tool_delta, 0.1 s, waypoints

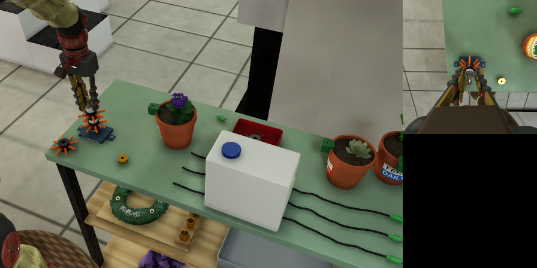R -331 784 918, 0 100 -1, 94 0 -33, 25. Base. Camera 914, 1 70 71, 100 -1 0

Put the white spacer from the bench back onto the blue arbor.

R500500501500499500527 B501500500
